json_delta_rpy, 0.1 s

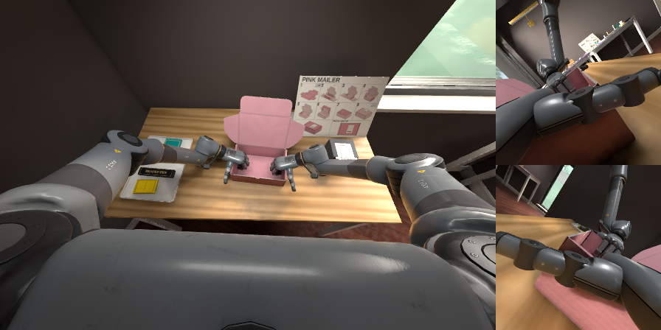R 472 -117 800, -3 30 -95, -5 95 30, 15, tips 122 2 48, 23 32 95, 6 35 93, -12 32 90. L 487 41 813, -5 -36 -93, 9 93 -36, 11, tips 121 -6 50, 23 -31 95, 6 -35 93, -12 -32 89. Base. Head 3 61. Camera 105 3 1542, 49 2 -87, 4 -100 0

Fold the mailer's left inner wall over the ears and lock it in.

{"right": {"grip": 0.15}, "left": {"grip": 0.10, "thumb": {"thumb_x": 2.5, "thumb_y": -3.8, "thumb_z": -8.1}, "index": {"index_x": 0.7, "index_y": -6.9, "index_z": 4.4}, "ring": {"ring_x": 0.1, "ring_y": -4.2, "ring_z": 5.7}}}
